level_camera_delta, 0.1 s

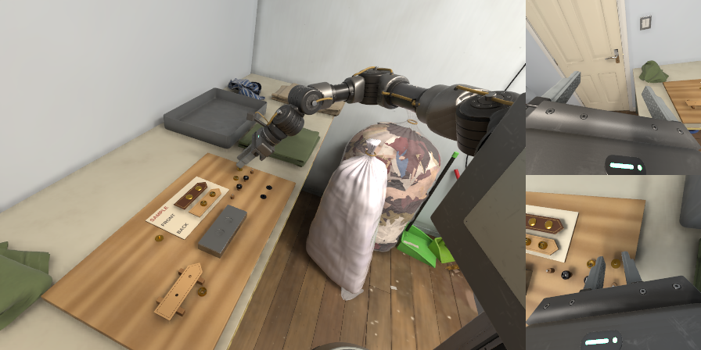R -8 496 728, -62 78 0, -1 0 100, 31. L -11 125 -184, -95 17 25, 29 40 87, 110. Camera 1400, 8 60 80, 99 -13 0

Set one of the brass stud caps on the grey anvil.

R499508500 L500500500
